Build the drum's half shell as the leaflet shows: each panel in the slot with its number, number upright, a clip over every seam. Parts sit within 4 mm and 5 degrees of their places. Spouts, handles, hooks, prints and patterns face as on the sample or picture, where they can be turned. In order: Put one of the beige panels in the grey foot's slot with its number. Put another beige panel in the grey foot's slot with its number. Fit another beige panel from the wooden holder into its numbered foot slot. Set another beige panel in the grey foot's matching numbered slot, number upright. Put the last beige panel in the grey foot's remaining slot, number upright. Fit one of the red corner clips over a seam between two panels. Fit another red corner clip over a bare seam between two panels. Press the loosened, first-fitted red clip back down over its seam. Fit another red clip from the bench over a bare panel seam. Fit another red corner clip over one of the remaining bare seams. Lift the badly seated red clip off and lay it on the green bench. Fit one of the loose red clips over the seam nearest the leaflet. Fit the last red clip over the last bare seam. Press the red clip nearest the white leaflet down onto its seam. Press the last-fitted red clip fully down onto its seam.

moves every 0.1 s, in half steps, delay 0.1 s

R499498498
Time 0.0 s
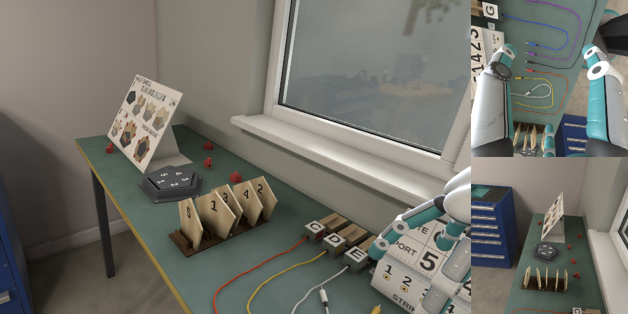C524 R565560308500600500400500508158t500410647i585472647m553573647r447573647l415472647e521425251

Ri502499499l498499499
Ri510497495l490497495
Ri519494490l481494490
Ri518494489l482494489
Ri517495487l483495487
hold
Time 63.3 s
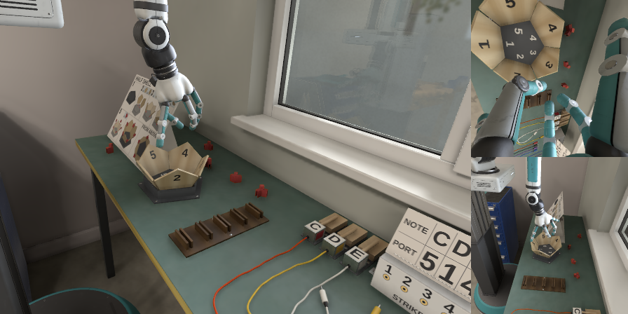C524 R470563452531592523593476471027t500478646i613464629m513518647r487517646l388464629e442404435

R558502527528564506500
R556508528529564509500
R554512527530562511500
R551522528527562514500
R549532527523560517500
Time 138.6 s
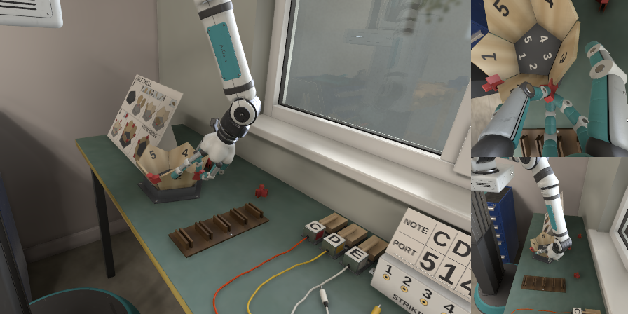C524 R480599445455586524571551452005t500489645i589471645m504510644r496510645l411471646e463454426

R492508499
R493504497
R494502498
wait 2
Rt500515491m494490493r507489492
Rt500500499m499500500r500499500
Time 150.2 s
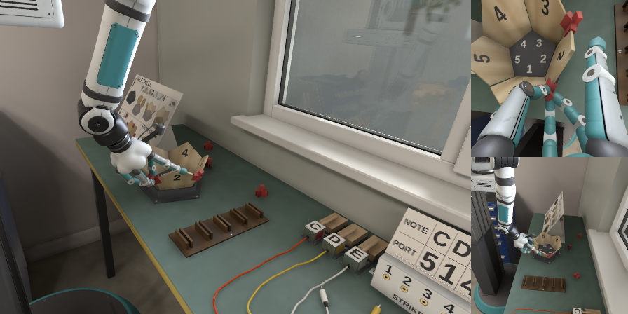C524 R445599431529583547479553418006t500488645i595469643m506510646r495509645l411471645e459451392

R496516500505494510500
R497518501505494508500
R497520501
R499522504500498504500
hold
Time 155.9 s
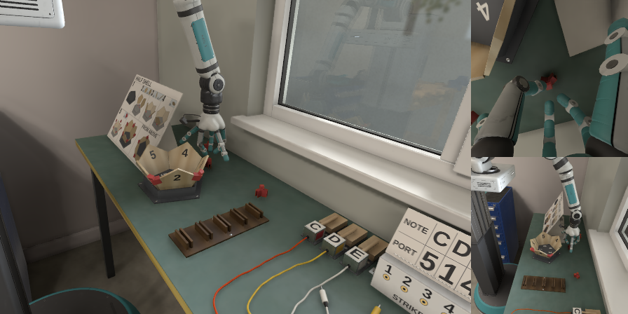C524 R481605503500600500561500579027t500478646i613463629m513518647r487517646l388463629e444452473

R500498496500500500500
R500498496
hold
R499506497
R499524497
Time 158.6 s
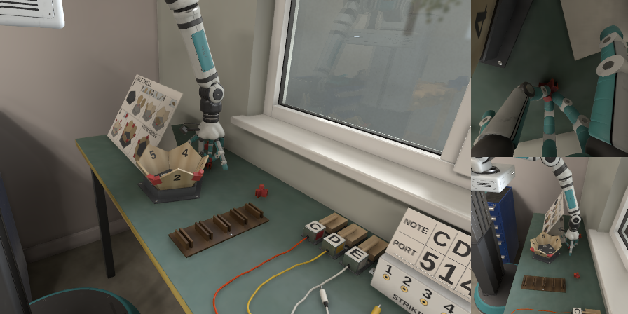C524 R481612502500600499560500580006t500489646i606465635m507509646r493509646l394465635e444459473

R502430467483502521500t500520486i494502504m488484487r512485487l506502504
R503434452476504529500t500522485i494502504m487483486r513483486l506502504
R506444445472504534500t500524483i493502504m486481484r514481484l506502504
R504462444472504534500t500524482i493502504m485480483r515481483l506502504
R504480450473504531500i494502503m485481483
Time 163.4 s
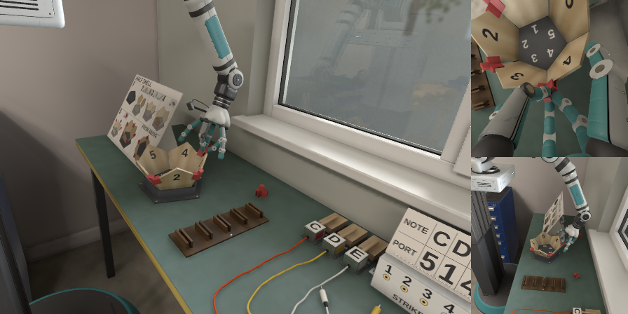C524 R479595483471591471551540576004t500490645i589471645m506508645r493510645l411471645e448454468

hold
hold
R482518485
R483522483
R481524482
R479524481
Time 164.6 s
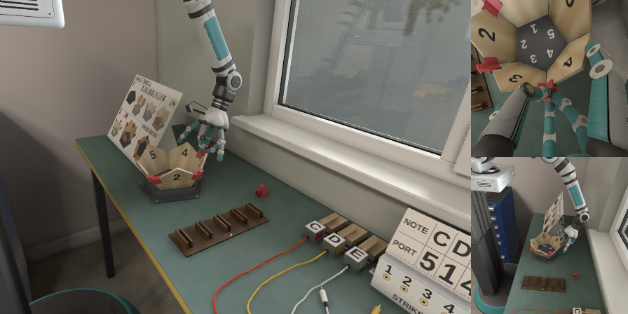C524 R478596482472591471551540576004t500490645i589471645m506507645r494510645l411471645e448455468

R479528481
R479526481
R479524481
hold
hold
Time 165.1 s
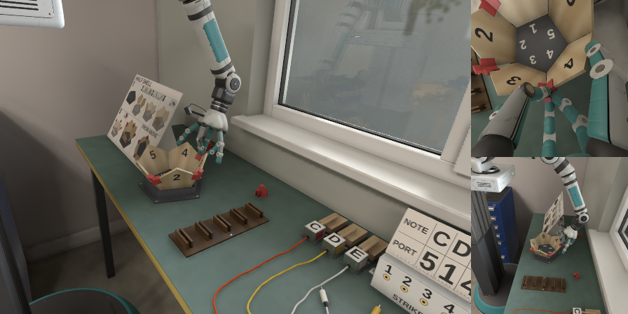C524 R477598482472591471551540576004t500490645i589471645m506507645r493510645l411471645e448456468

R486514486500500500500
R494506487504502500500
R500500489
R505496491503502503500
R505496491505504504500
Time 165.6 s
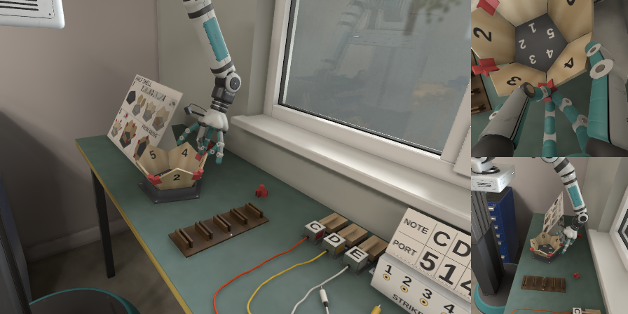C524 R477598481472592473551538577005t500490645i589471645m506507645r494510646l411471645e448454467

R505496491505504504500
R507500494502502505500
R506504496500502506500
R503506497
R500508496497500501500
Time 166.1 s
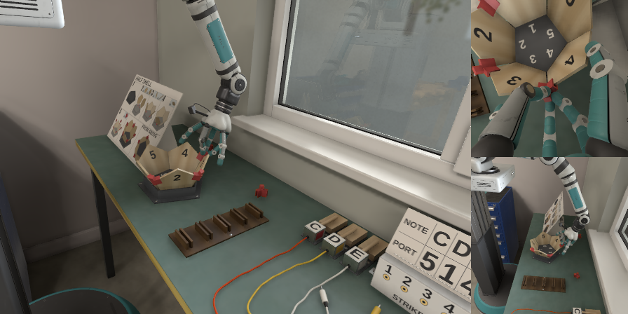C524 R479597480467591477552538576005t500490645i589471645m506507645r494510646l411471645e450456464

R496510494494498498500
R493514495493494495500
R490518494494494493500
R488524491494494493500
R487526489
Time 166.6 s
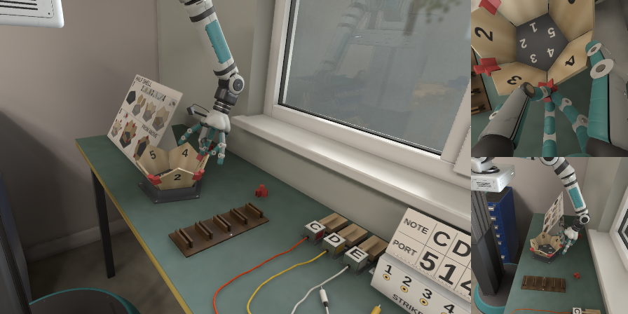C524 R478598481470591472551540576004t500490645i590470644m506507645r494510646l411471645e449457466

R484528485497496497500
R487528484
hold
R489526485
R489526485500500500500
hold
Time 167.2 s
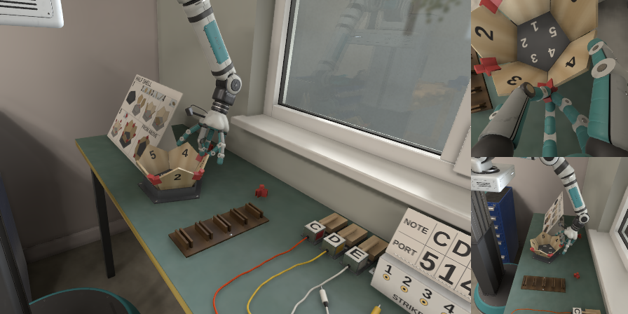C524 R478599481472591470550541576004t500490645i593470643m506507645r494511646l411471645e448458467

hold
R492516488
R494508489502500501500
R495500492
R497494492504502500500
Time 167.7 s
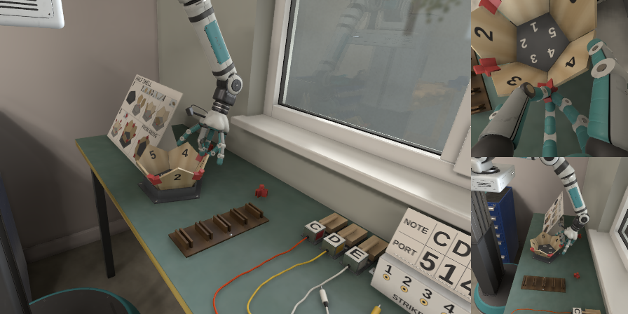C524 R478599481471591471551540576004t500491645i592470643m506507645r494511646l411471645e448457467

R497494492
hold
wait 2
Rt500513492i499500501m492490492r507488492
Rt500501500i501500500m500499500r500499500
Rt500499500i499500500m500501500r500501500
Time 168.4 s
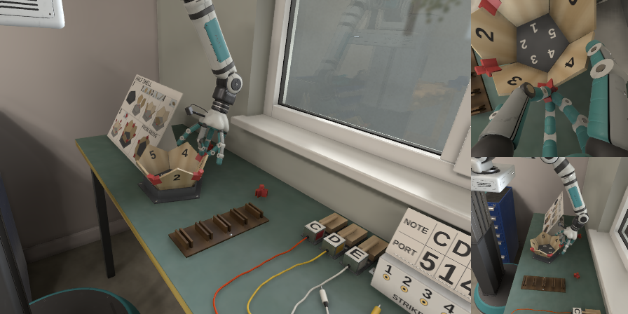C524 R478598480471592473551539577005t500490645i591470644m506508645r494511646l411471645e449455466

Ri499500500m500501500
Rt500499499r500500499
Ri502500499m500501499r499500499l498500499
Rt500495500i503499499m503505499r497503499l497499499
Rt500489501i510497494m506509500r494505499l487496493
Rt500491502i512496492m506509501r494505500l484495490
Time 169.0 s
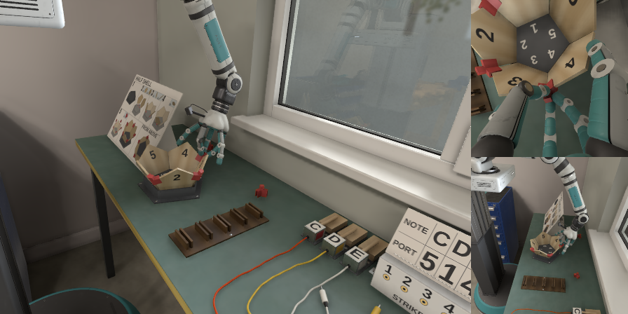C524 R478598480471592473551539577012t500487645i592470643m508510645r492514646l409470644e449455466

Ri512496492m503505501r497502500l485495490
Ri513496491m501502501r499501501l490497492
Rr500500501l493498494
hold
Ri502499498
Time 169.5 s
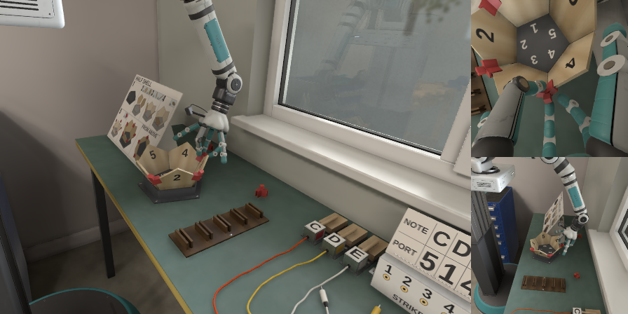C524 R478598480471592473551539577028t500478647i610464631m513518646r487518647l391464632e449455466

Rl498499499
Ri501500499
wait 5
R512474509501500498500
R524450526500504496500
R529442558499512487500
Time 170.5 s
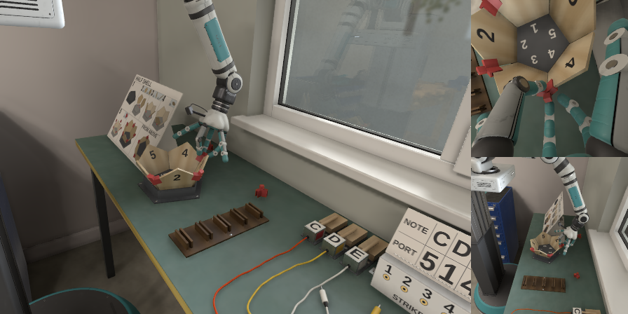C524 R479596481471592473551539577028t500478647i613464629m513518646r487518647l387463629e448454466

R529448586500522477500
R528446601502526473500
R523442603506526472500
R512436599508522473500
R498430589510514474500
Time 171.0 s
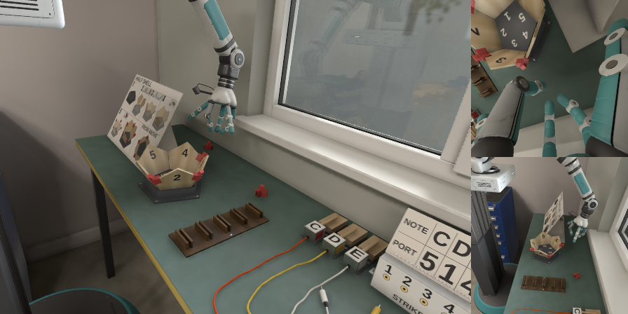C524 R487581505486597478572525565028t500478647i613464629m513518646r487518647l387463629e442446474

R473440571512498479500
R451464554513480483500
R454516553513470483500
R466564562515466482500
R479592567516468485500
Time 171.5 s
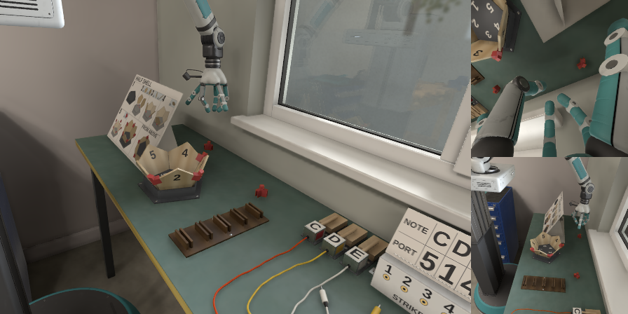C524 R480572525507599489570503572028t500478647i613464629m513518646r487518647l387463629e431433481

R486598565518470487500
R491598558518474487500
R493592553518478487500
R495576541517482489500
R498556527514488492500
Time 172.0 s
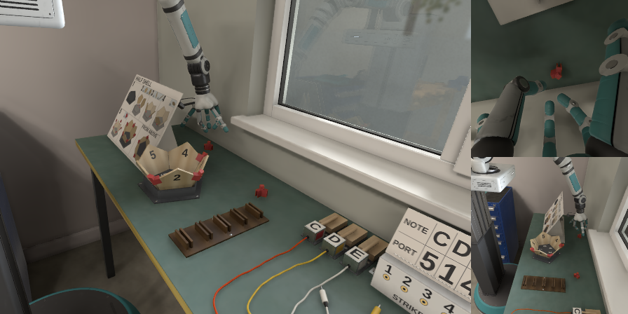C524 R477598544520598508548484586028t500478647i613464629m513518646r487518647l387463629e427455489

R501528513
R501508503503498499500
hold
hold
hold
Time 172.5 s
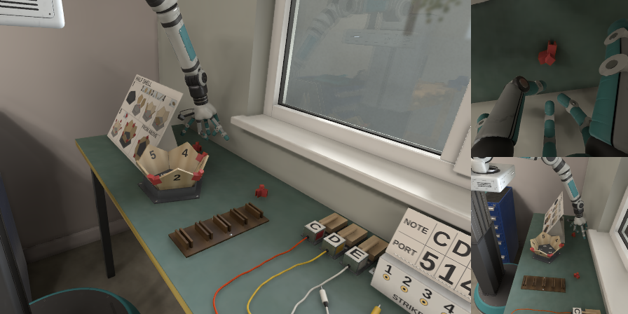C524 R476605548522596514542477588028t500478647i613464629m513518646r487518647l387463629e427463489

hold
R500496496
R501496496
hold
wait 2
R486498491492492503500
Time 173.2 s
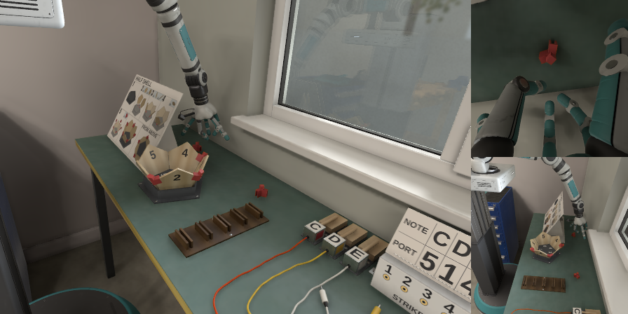C524 R477605548522596515542477588028t500478647i613464629m513518646r487518647l387463629e427463489

R472496485484484509500
R461496483481476516500
R458498482481474523500
R464498482485476522500
R473496487490482520500
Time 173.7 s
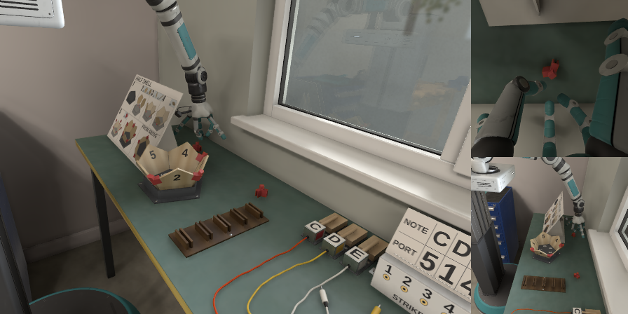C524 R469605545510599504529494596028t500478647i613464629m513518646r487518647l387463629e426463490

R486496492
R496498494500498504500
hold
R499498497500500500500
hold
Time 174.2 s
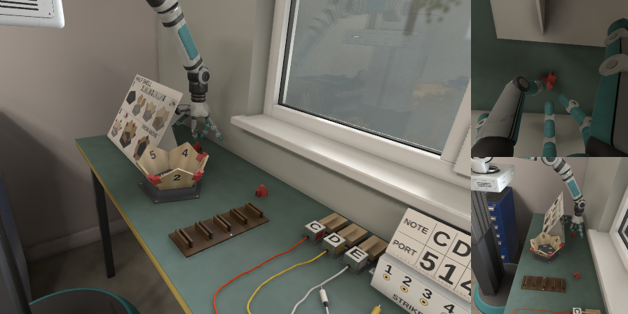C524 R465605543500600500521500598028t500478647i613464629m513518646r487518647l387463629e426464489

hold
R501516496
R501532496
R500536496
R499528497
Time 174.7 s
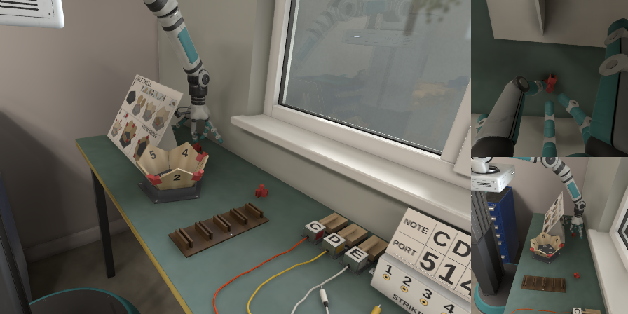C524 R465609543500600500521500598028t500478647i613464629m513518646r487518647l387463629e426468489

R499516497
hold
hold
Rt500502500m499499500r501498500
Rt500505500m497496500r503495500
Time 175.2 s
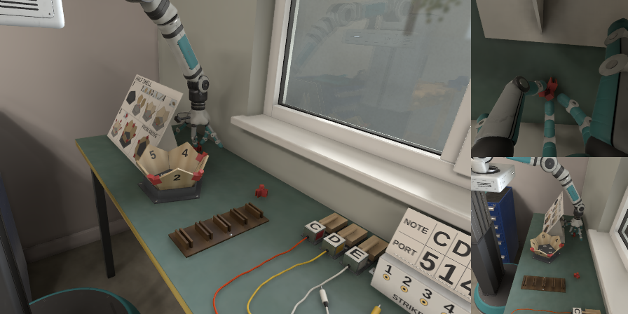C524 R465613543500600500521500598028t500478647i613464629m513518646r487518647l387463629e426473489

Rt500505500
Rt500505500m497496500r503495500
Rt500505500m497496500r504495500
Rt500505500m497496500r504495500
Rt500505500m497496500r504495499
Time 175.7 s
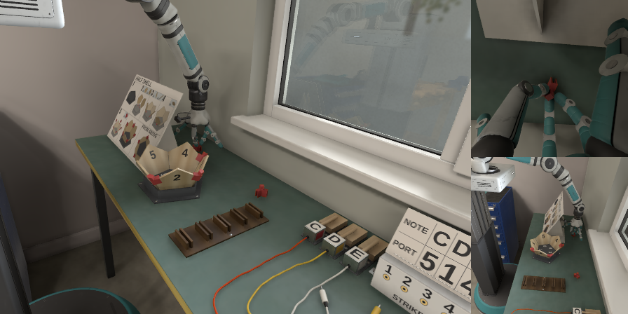C524 R465613543500600500521500598013t500486647i613464629m509513647r491512648l387463629e426473489

Rt500501500m497496500r501498499
Rt500507496m497496497r504494496
Rt500518488i495501504m491488490r510486489l504501503
Rt500527481i494502505m486481484r515479483l506502505
Rt500528479i494502505m486480483r516477481l506502505
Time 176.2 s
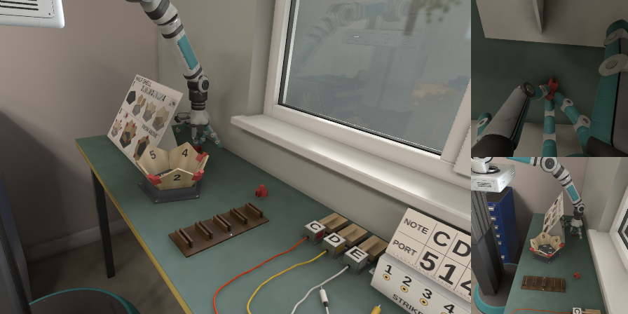C524 R465613543500600500521500598008t500488646i610464631m507510646r494510647l390464631e426473489

R499492497i494502505r515477481l506502505
R499466497i494502505l506502505
R501436496499502502500i494502504l506502504
R507414492i494502504r514477481l506502504
R512406485498502499500i494502504l506502504
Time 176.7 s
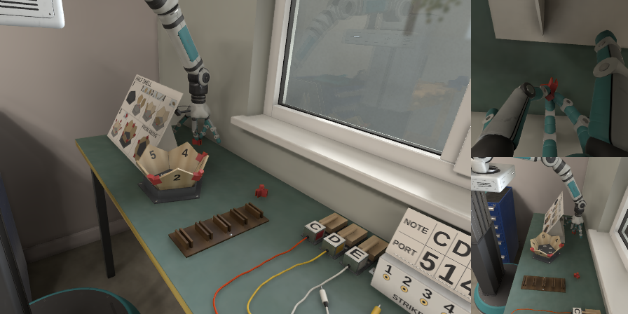C524 R465604543500600500522500598007t500489646i601467639m507510646r494510647l399467638e426465489

R524402477500506500500i493502504l506502504
R536406467500510500500t500527479i493502504r513477481l507502504
R552414453500514500500i494502503l505502503
R565424441503516499500i495502502l504502502
R578440429503518497500
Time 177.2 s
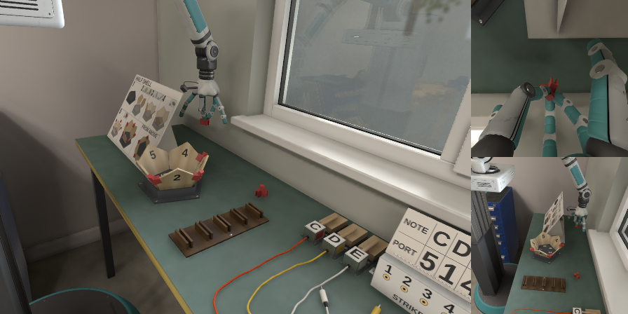C524 R475579534501600500530499595007t500489646i592470644m507510646r494510647l407470644e430441484

R586452421503520497500
R586454415506518496500r513476481l502501501
R580454408512512492500
R563454402517500483500
R541456404518488475500
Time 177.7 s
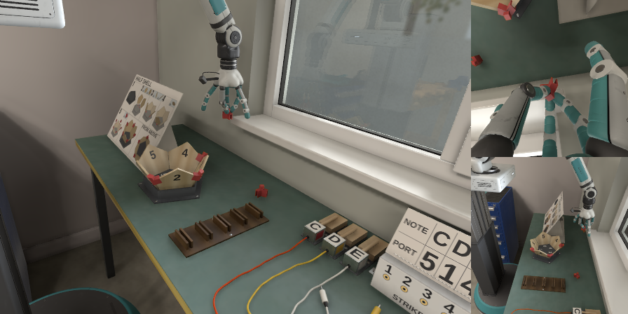C524 R498566512507599508543489590007t500489646i589471645m507510646r494510647l410471645e440428469

R508466424512478468500
R480480445505472465500
R475490469499478474500
R484496485497486486500
R490498494498490493500
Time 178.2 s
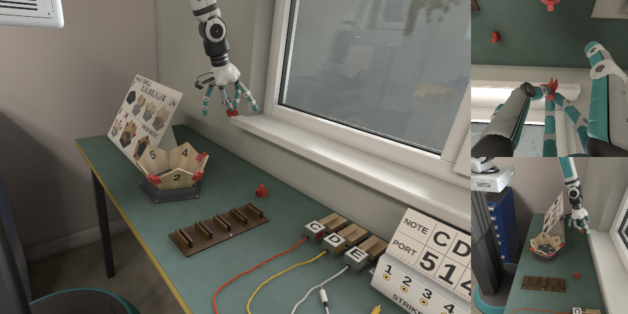C524 R499560497529594519520475595007t500489646i589471645m507510646r494510647l411471645e438412458

R489498496500492494500r512476481
R489496496500492494500
R489496489497494492500
R490498486495494492500
R490498488495494492500
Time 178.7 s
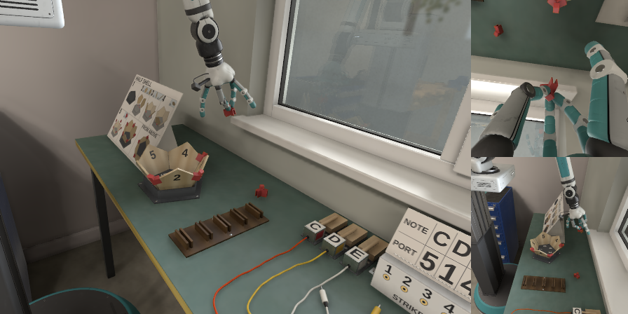C524 R496559496534592520511475596007t500489646i589471645m507510646r494510647l411471645e437410458

R490496492497494492500m488480483r512475481
R488498493497492492500
R488498491497492492500
R488498491497492492500
R475498486490482481500
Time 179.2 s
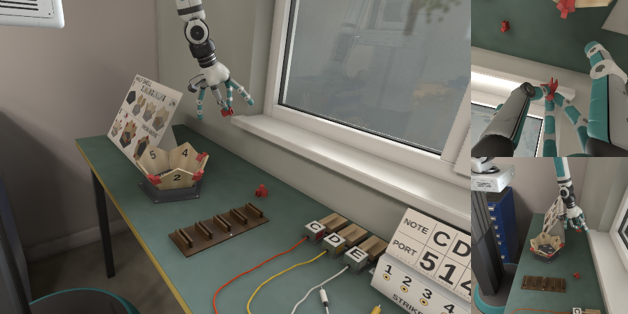C524 R494559494539590519503478597006t500489646i589471645m506510645r494509647l411471645e435409459

R454496474479468466500
R433502464465458463500
R418512458455454466500m489480484r512475481
R406528455451452473500
R396540452450452481500
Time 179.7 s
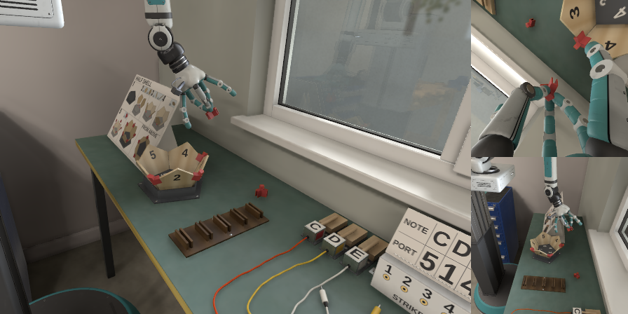C524 R478560485558581512466511593006t500489646i589471645m507510645r494509647l411471645e430409465

R391546450450452490500
R391550450452454497500
R393554450457456501500
R392558452459456506500
R394558453461454507500
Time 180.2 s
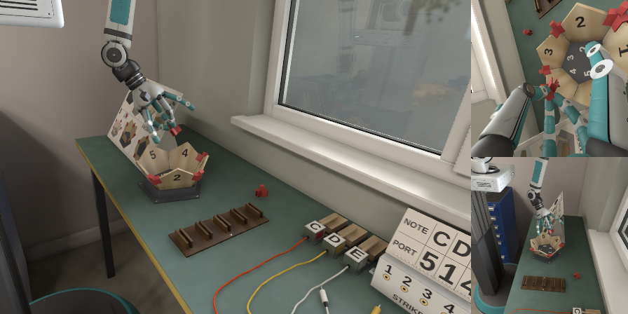C524 R448574472560580503432548556006t500489646i589471645m507510645r494509647l411471645e422422483

R397558454465454508500
R409552459469456508500
R426544465473460505500
R446538473480468503500
R467530481486476503500
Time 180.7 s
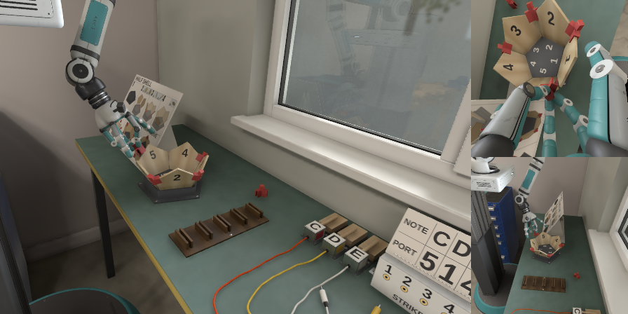C524 R423589462555583501417555507006t500489646i589471645m507510645r494509647l411471645e404442500

R485518490492486503500
Rm489480485r511475481
R499500497
hold
hold
hold
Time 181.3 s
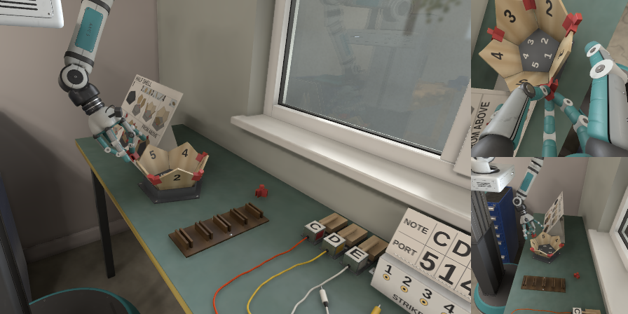C524 R420593460554584502416554497006t500489646i589471645m507510645r493509647l411471645e399449502

R501502496510496497500
R504506495515492495500
R505508493512492496500
R503508497
R503508497
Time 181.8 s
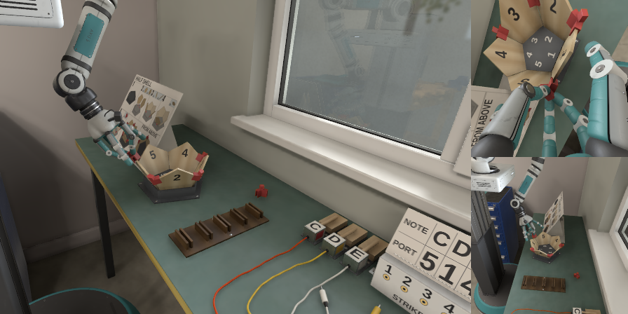C524 R421594460555583511417556498006t500489646i589471645m507510645r493509647l411471645e402454502

R504506500500502500500
R506500500497504503500
R509498504492504505500t499527479m490480485
R509498505490504503500
R505498504491506501500
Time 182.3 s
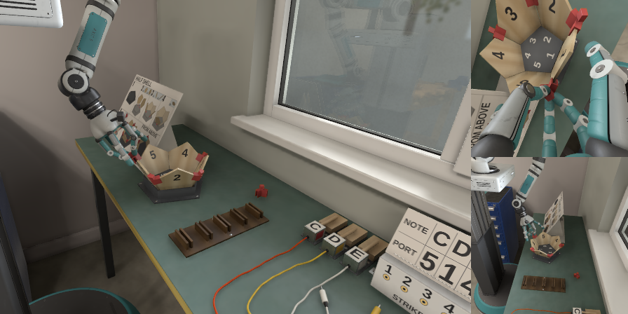C524 R422594461554584506416554497006t500489646i589471645m507510645r493509646l411471645e405452501

R503500503
hold
hold
R504504500
R506510500
R508514501497502501500
